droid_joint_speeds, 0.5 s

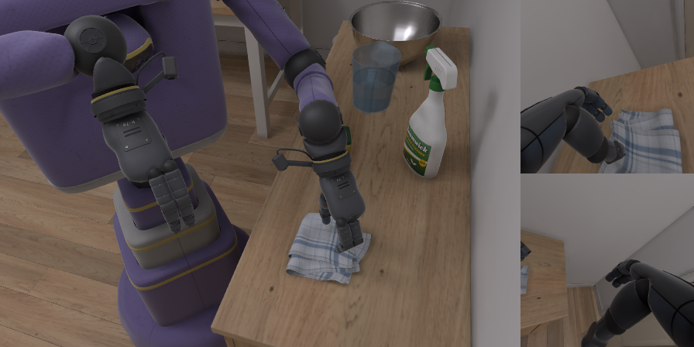R joints 101 14 -93 101 -121 86 -91, 504 0 1093, 0 0 -100, 100 0 0, 83, tips 17 -11 104, 26 92 107, 7 92 107. L joints 30 27 -26 99 21 -79 26, 537 248 885, -6 0 -100, -100 3 6, 46, tips 17 -9 106, 26 -71 106, 7 -71 106. Torso joints 389. Camera 913 -23 1492, -67 25 -70, 44 89 -9

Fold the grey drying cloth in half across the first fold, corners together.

[0.00, 0.00, 0.00, 0.00, 0.00, 0.00, 0.00, 0.00, 0.000, 0.000, 0.000, 0.000, 0.000, 0.000, 0.000, 0.000, 0.000, 0.11, -0.24, 0.01, -0.31, -0.48, -0.14, 0.53, 0.44, 0.000, 0.000, 0.000, 0.000, 0.000, 0.000, 0.000, 0.000, 0.000, 0.000]
